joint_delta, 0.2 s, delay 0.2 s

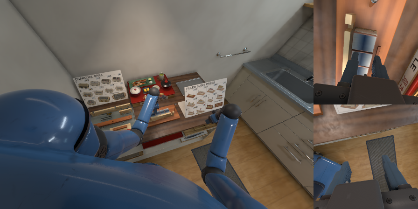R joints -4 16 113 0 -112 -37, 550 -180 1070, 30 2 -95, 63 -76 18, 64. L joints 4 17 89 0 -107 127, 536 246 945, -1 0 -100, 76 66 -1, 30. Torso joints 786. Base. Head 24 54. Camera 97 29 1703, 54 24 -81, 41 -91 0

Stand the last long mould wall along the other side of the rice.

R500500501500500500500 L636524453497524363500 B500500500
